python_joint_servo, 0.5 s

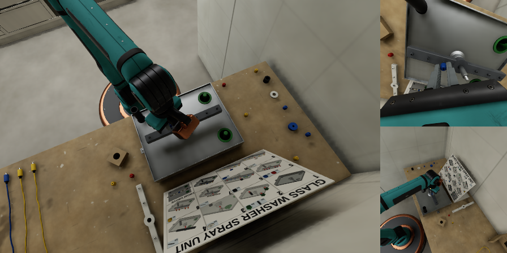R joints -25 -13 112 0 81 -12, 478 190 144, 0 0 -100, -60 80 0, 15. Camera 725 220 712, -36 6 -93, 29 95 -6
arm.servo_j([-0.428, -0.232, 1.958, -0.002, 1.410, -0.211])
arm.gripper.move(0.015)

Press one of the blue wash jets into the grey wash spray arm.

arm.servo_j([-0.427, -0.228, 1.971, -0.002, 1.394, -0.213])
arm.gripper.move(0.000)
